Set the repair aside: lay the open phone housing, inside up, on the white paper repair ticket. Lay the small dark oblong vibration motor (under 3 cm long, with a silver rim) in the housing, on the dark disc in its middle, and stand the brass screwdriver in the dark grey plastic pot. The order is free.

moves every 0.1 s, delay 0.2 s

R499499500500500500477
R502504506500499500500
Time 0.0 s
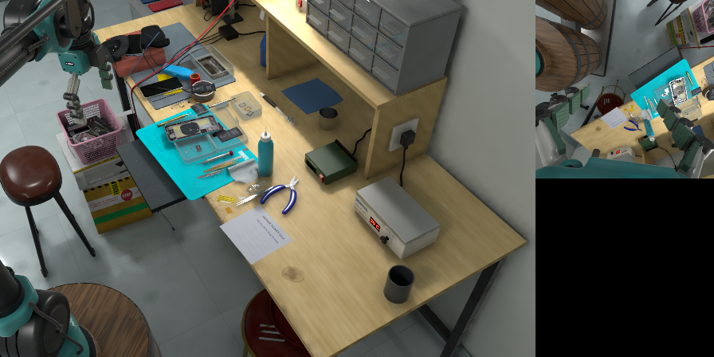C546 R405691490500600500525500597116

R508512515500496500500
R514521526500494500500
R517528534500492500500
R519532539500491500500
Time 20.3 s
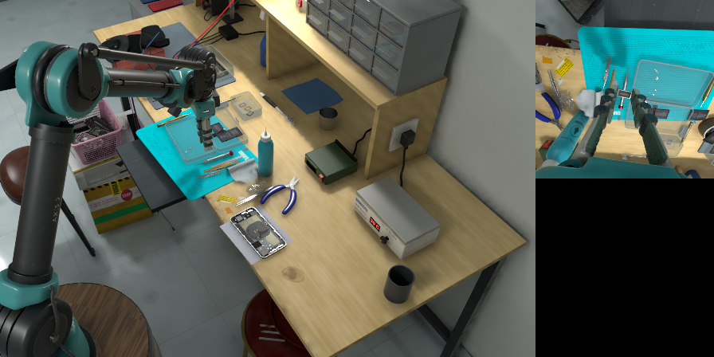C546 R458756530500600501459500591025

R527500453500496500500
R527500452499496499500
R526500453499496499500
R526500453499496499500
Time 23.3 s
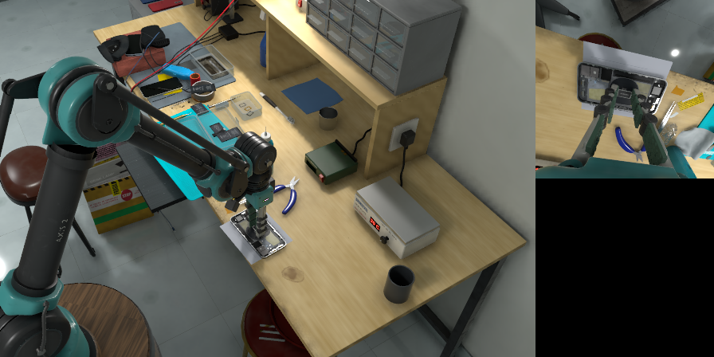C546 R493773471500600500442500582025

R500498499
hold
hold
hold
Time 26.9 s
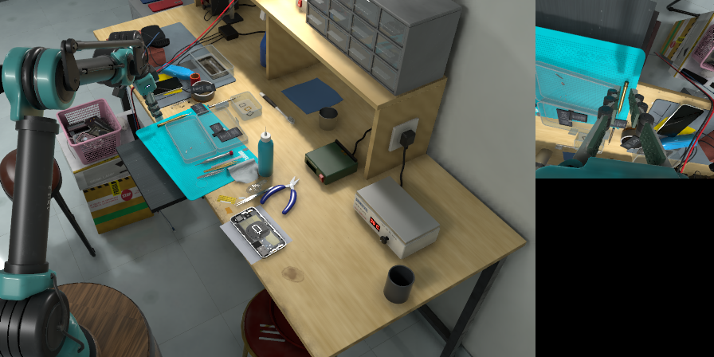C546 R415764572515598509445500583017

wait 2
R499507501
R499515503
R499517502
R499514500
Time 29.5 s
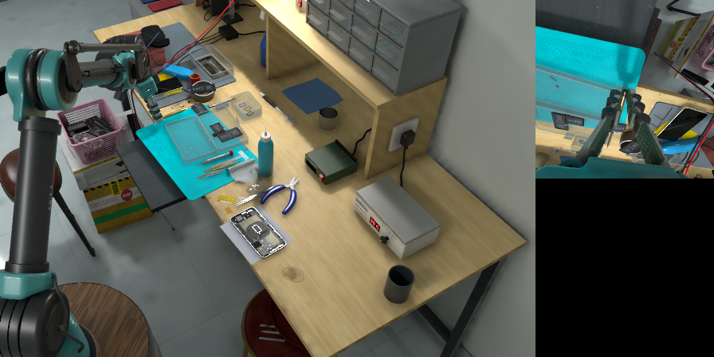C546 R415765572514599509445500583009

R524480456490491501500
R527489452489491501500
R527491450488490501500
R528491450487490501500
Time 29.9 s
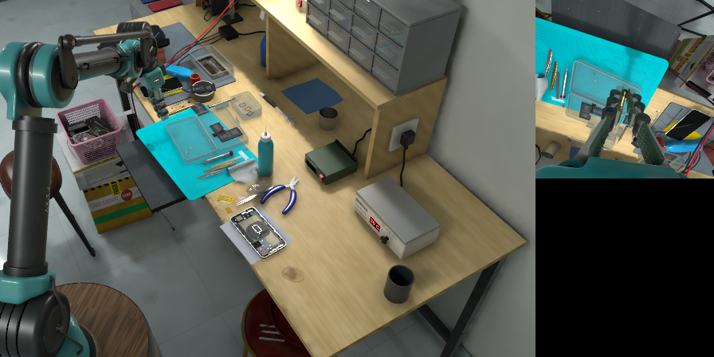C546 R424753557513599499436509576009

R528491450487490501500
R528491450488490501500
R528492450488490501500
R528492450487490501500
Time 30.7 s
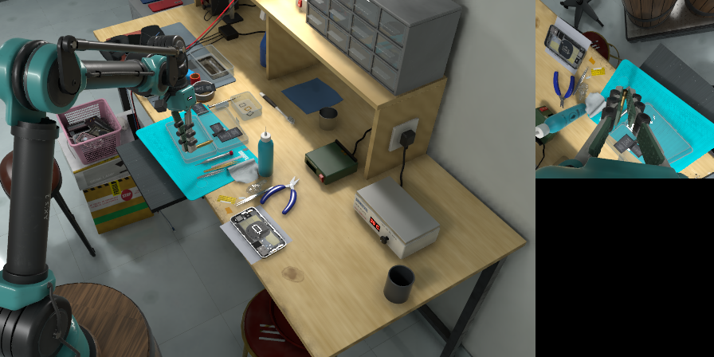C546 R449746516514594469417528548009

R533491453487490501500
R535490454487490501500
R536490456487490500500
R537491457487489500500
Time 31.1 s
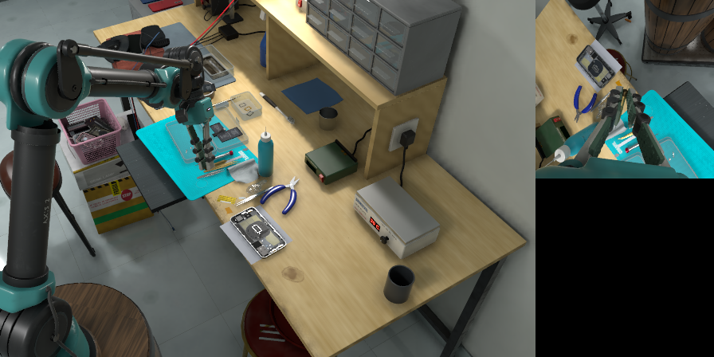C546 R463743496518588456410533530009

R539491458487489501500
R541490460487490501500
R542490462488490500500
R544490464488490500500
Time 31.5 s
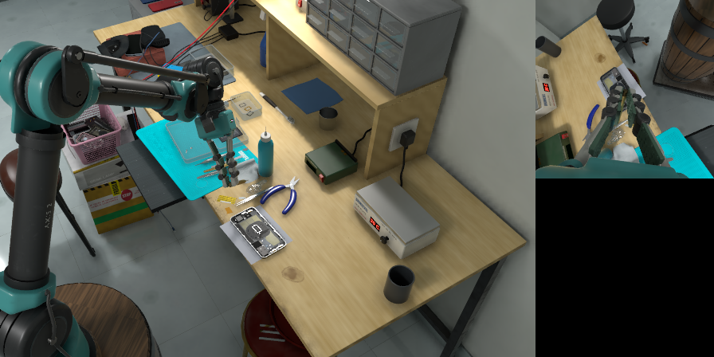C546 R479739478524579444407535510009

R545491465488489500500
R546491467488489500500
R547490468488490500500
R548490471488490500500
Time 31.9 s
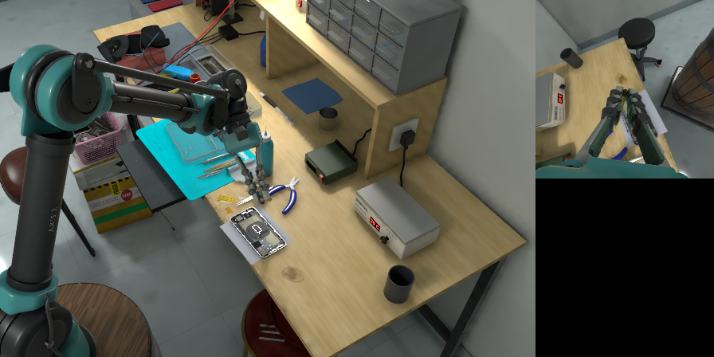C546 R498735463532570436406534490009

R549491472488490501500
R550491473488490501500
R551491474488490500500
R550490475488490500500
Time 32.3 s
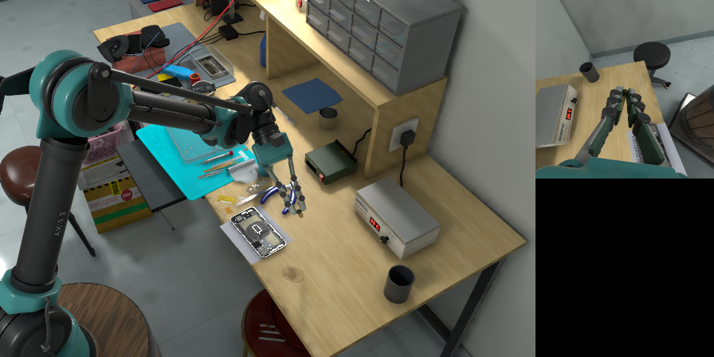C546 R519732451540559430408528472009

R551490475489490500500
R551490474489490500500
R551491474489489500500
R550491475488489500500
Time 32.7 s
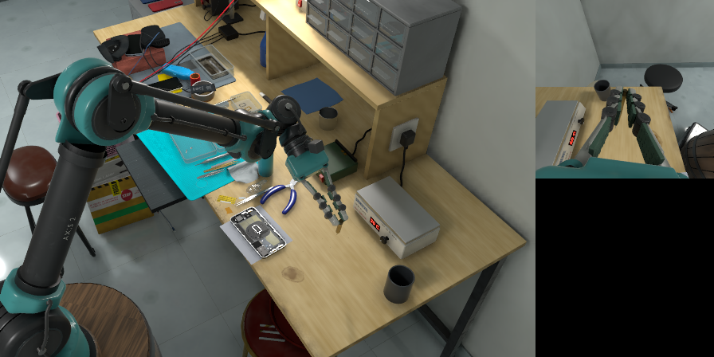C546 R541728440549548427413521456009

R550491475488490500500
R549492476489490501500
R545494477489490501500
R537498482489490500500
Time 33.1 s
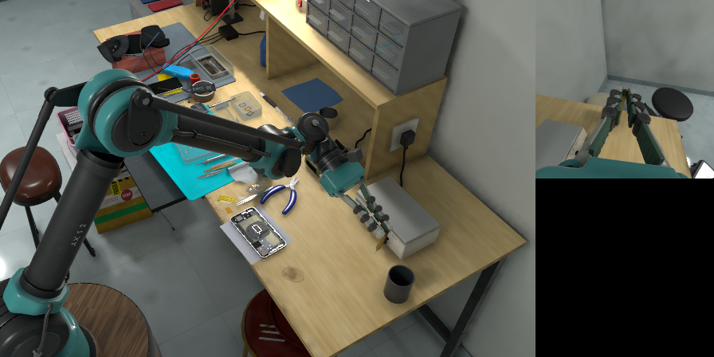C546 R562725430559537428420512441009

R527501487491491500500
R515503493494494500500
R506503496496496500500
hold
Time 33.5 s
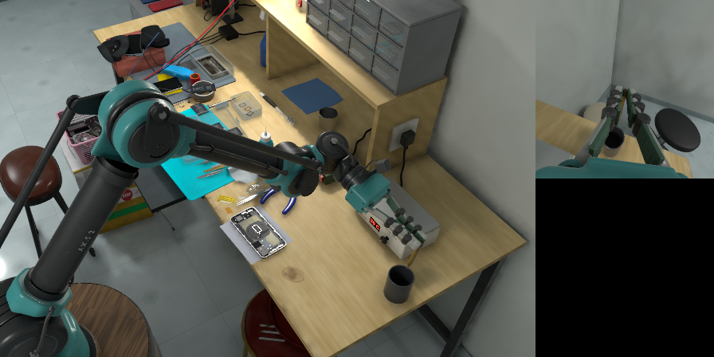C546 R577725423567528431428501431009

R500500499
hold
hold
hold
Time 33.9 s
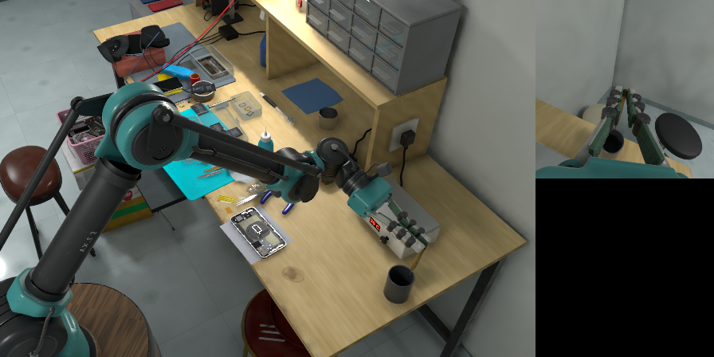C546 R578726423569526432430500429009

R498508501
R498519502
R499526502
R499527500
R499526499
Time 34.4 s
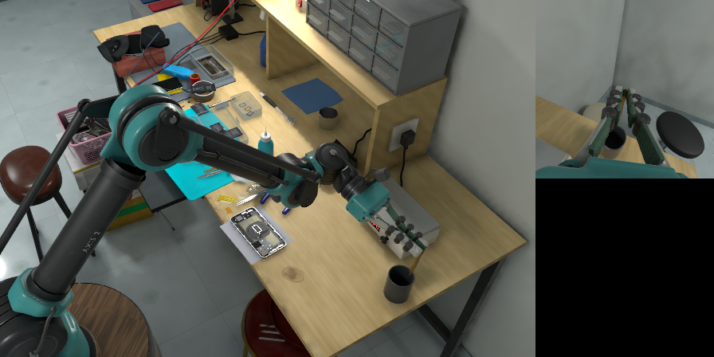C546 R577732423569526432430500429009

R499523499
R499518499
R499513499
R498509499
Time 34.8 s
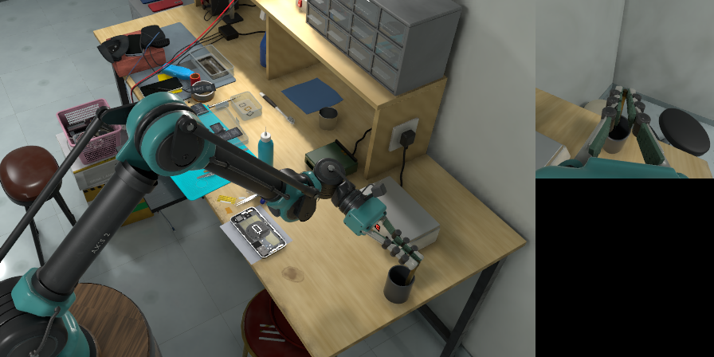C546 R577743423569526432430500429009

R499505500
hold
hold
R499498499
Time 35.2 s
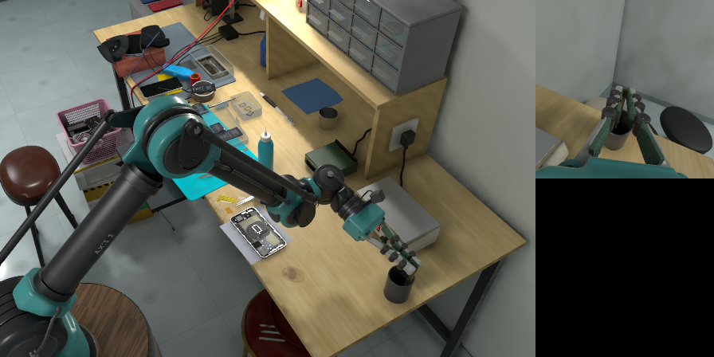C546 R577747423569526432430500429009

hold
R499498499500500500510
hold
hold
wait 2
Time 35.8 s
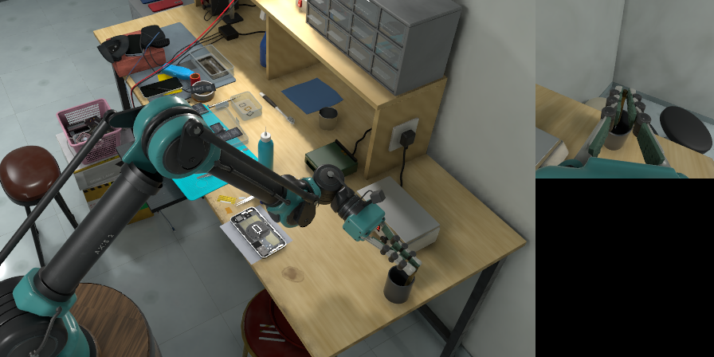C546 R577747423569526432430500429013

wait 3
R495489504
R490478509
R485467514
R482461515
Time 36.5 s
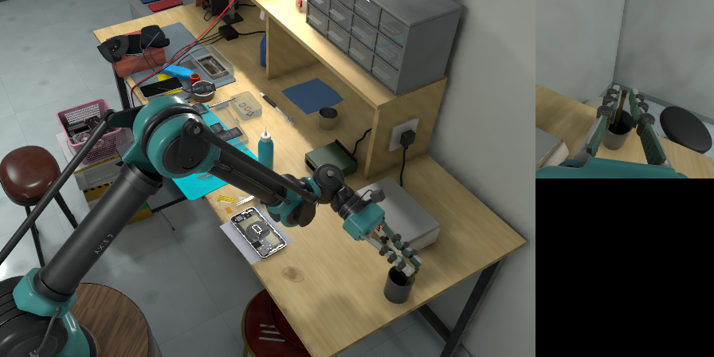C546 R577746424569526432430500429019

R483461516
R485466513
R489476510
R493484505
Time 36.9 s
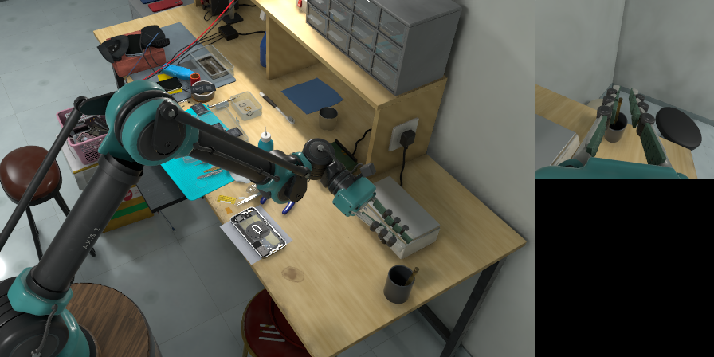C546 R570731430568527432430500429019

R496491502
hold
hold
hold
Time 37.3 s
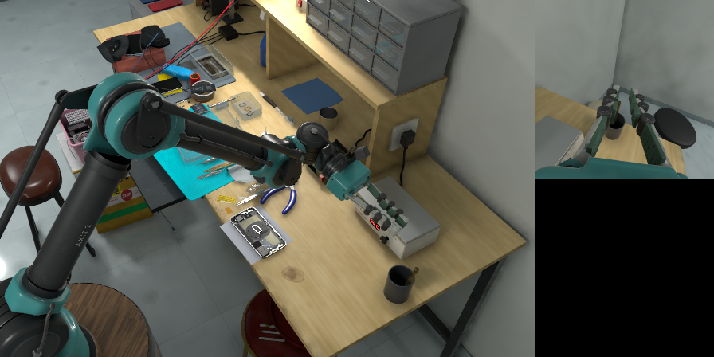C546 R567724433569526432430500429019

hold
hold
hold
hold
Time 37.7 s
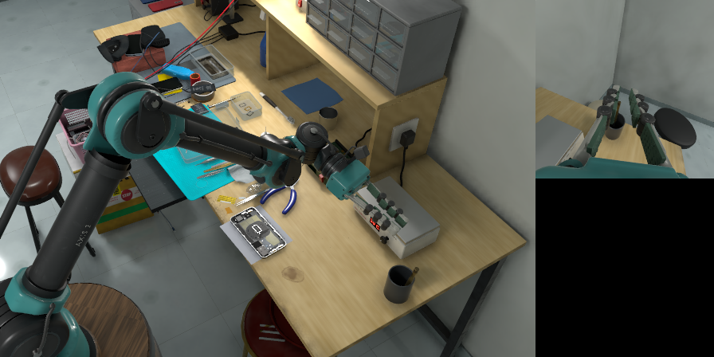C546 R567724433569526432430500429019

hold
hold
hold
hold
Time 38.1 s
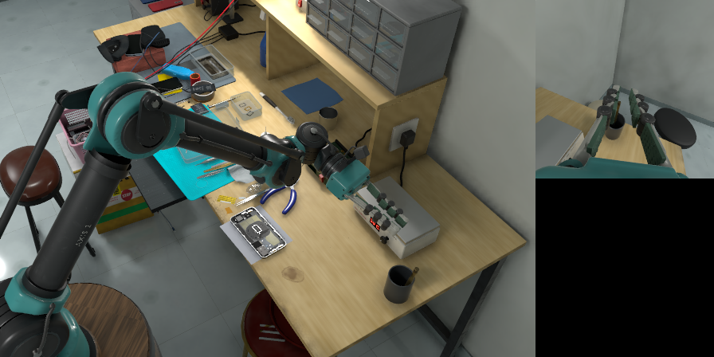C546 R567724433569526432430500429019

done
